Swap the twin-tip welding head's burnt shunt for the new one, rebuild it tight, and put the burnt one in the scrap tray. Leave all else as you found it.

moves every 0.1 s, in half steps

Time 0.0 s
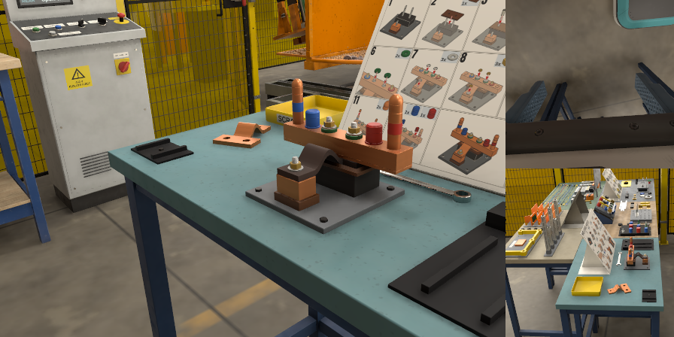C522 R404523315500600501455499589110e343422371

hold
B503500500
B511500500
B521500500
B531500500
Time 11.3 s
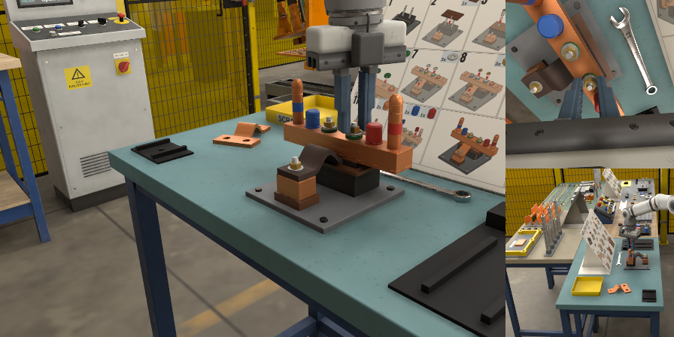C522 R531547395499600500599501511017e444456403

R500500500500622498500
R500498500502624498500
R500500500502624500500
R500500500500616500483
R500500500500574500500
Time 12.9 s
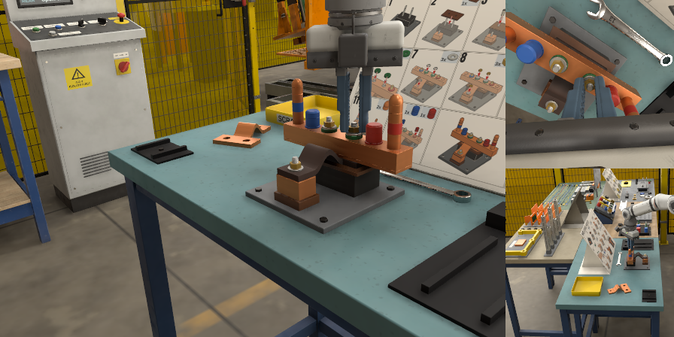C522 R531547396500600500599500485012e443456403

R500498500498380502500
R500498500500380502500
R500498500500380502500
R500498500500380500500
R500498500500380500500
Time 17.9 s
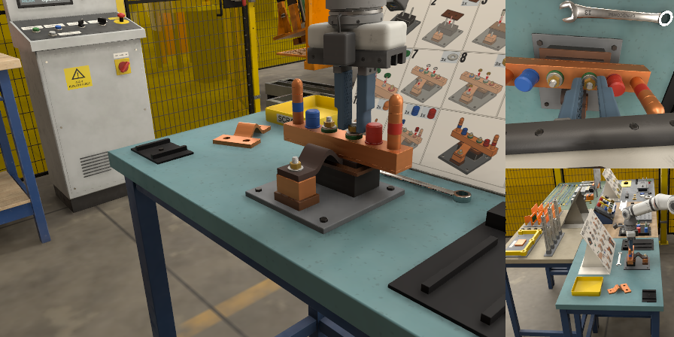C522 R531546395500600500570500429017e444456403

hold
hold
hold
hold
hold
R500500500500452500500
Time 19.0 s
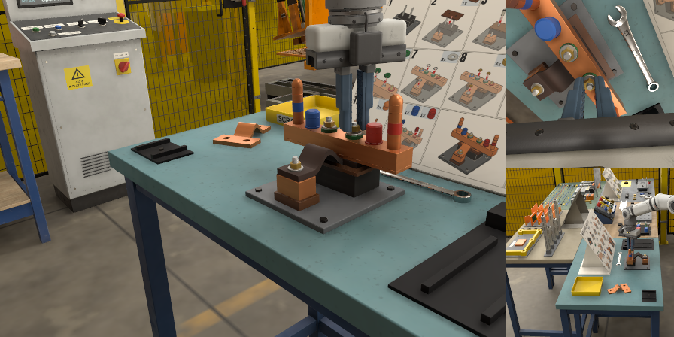C522 R531546395500600500599500516012e444456403

R500500500498378500500
R500500500498376500500
R500500500500376500500
R500500500500376502500
R500500500498378502500
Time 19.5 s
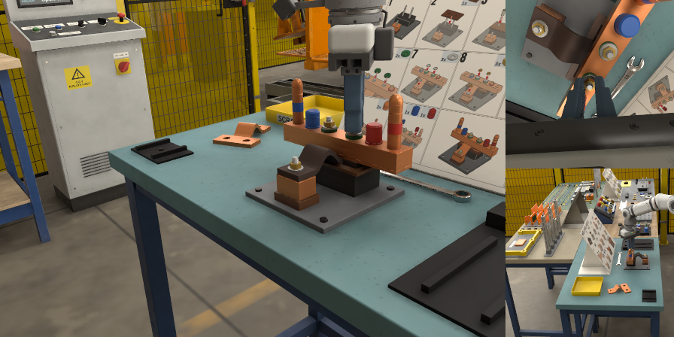C522 R531546395500600500531500595012e444456403

R500500500498378500500
R500500500500376500500
R500500500500376500500
R500500500498376500500
R500500500498376500500
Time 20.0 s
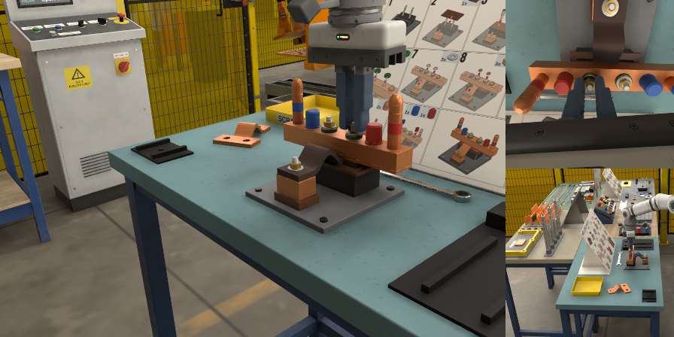C522 R531546395500600500423500564012e444456403

R500500500500376500500
R500500500500378500500
R500500500498378500500
R500500500498376500500
R500500500498376500500
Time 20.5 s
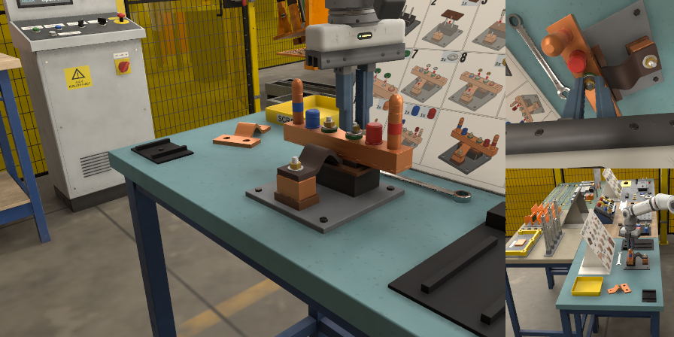C522 R531546395500600500408500461012e443456403

R498500500500376502500
R498500500500376502500
R498500500498384500510
R498500500498426500505
R500498500500470500500
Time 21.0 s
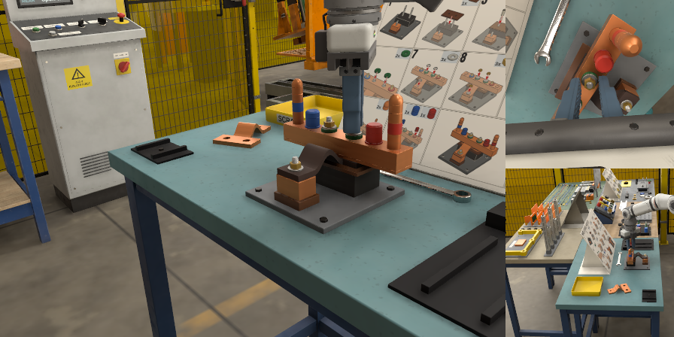C522 R531546396500600500471500404017e443455403

hold
R500500498500508500500
R500500500500550500500
R500500500500594500500
R500500500500618500500
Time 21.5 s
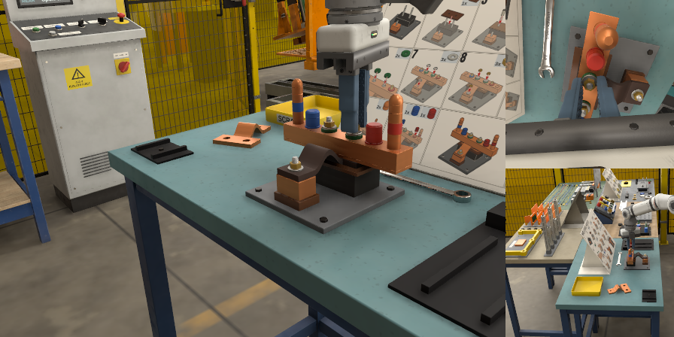C522 R531546395500600500434500425017e443456403

R500500500500622500500
R500500500502624500500
R500498500502624500500
R498498500500624500500
R500498500500622500500
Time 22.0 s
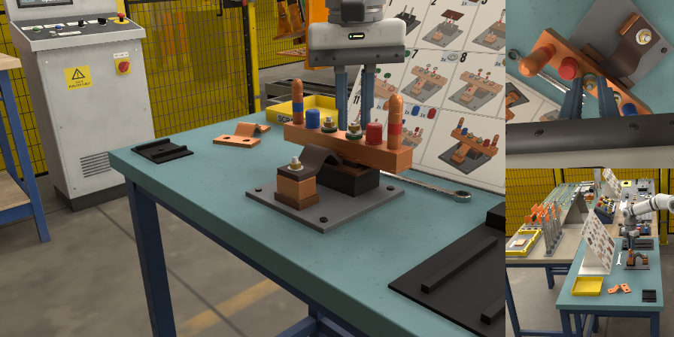C522 R531546395500600500401500513017e444456403

R500500500500622500500
R500500498500624500500
R498500500500624500500
R500500502500624498500
R500500500500624498500
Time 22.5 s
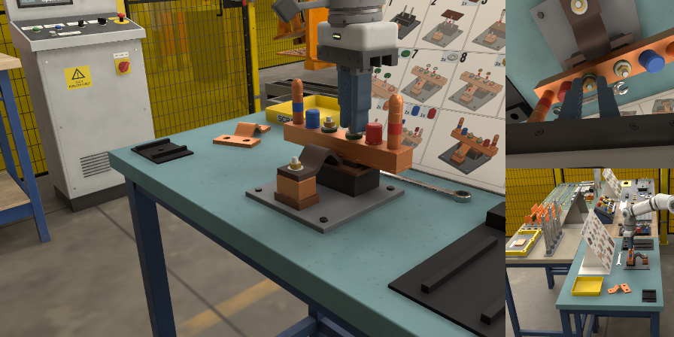C522 R531546396500600500466500594017e443456403

R500500500500624500500
R500500498502622500500
R500500500502622500500
R500498500500624500500
R500498500500624500500
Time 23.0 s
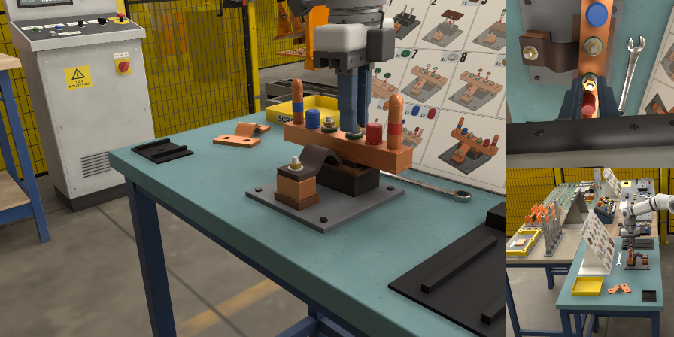C522 R531546395500600500568500574017e444456403

R500500500500624498500
R498500500500624498500
R498498500502622498500
R500500500502622500500
R500500498502624500500
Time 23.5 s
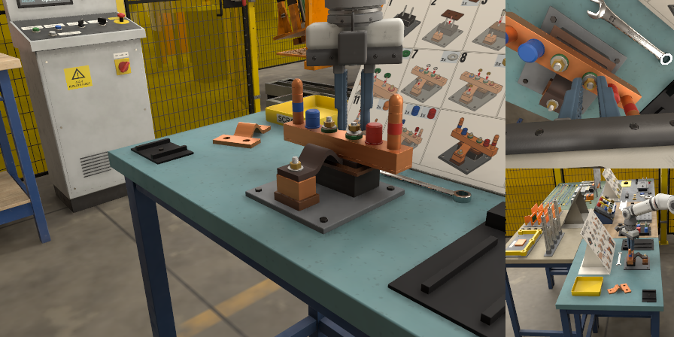C522 R531546395500600500593500464017e443455403

R500500500500616500483
R500498500500574500500
R500498500500530500500
hold
hold
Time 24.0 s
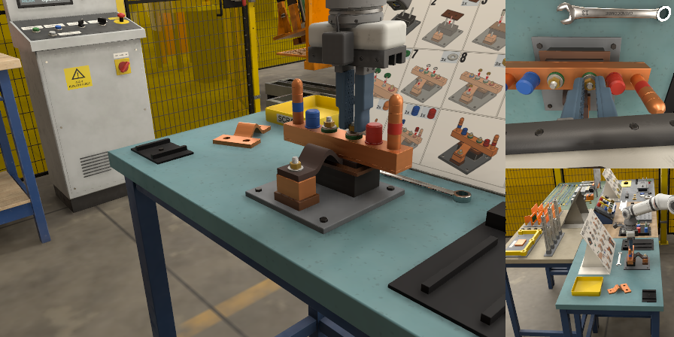C522 R531546395500600500568501427013e444456403

hold
hold
hold
hold
hold
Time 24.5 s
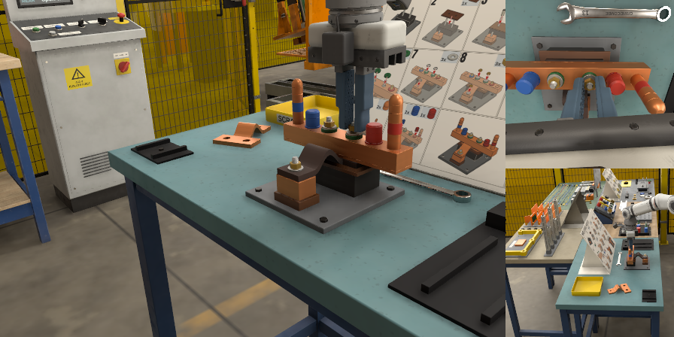C522 R531546395500600500569500427013e444456403

R498498500500452500500
R498498500500404500500
R498498500500378500500
R498498500500376500500
R498498500498376500500
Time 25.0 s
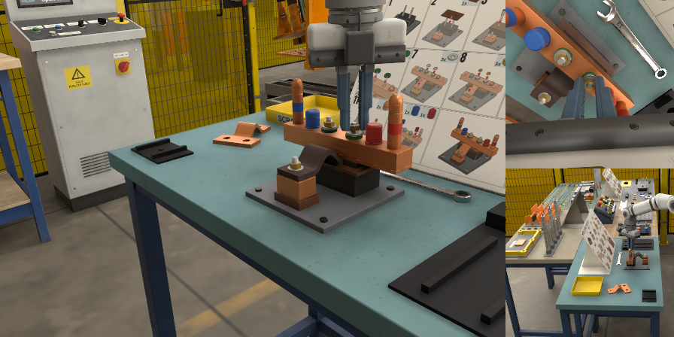C522 R531546395500600500600500505012e443455403

R498498500498378500500
R498498500498378502500
R498498500500376502500
R498498500500376502500
R498498500498376500500
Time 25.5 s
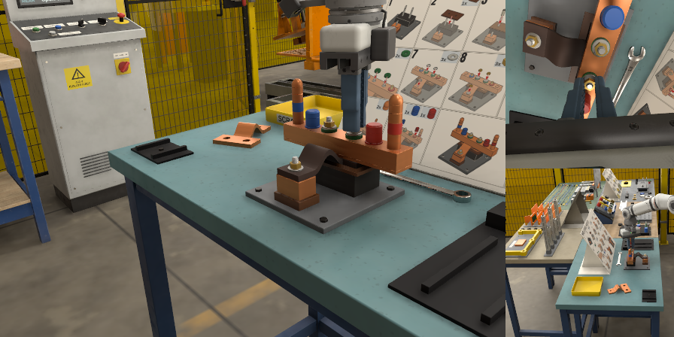C522 R531546395500600500542500591012e443456403

R498498500498376500500
R498498500498376500500
R498498500498378502500
R498498500498378502500
R498498498498376502500
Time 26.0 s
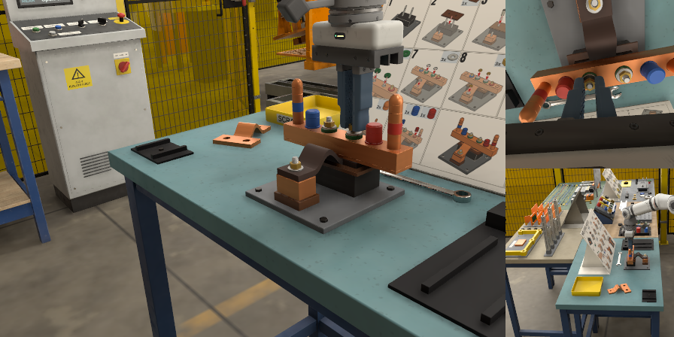C522 R531546396500600500439500579012e443456403

R498498498500376500500
R498498498500376500500
R498498498498378500500
R498496498498378500500
R498496498498376502500
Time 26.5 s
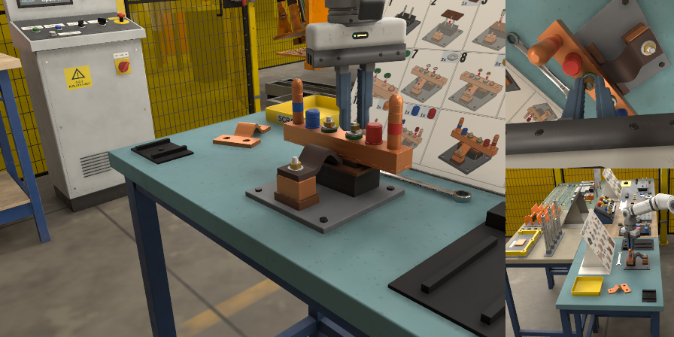C522 R531546396500600500402500482012e443455403

R498496498498376502500
R498496498498376500500
R498496498500376500500
R500496498500384500510
R500498498500426500505
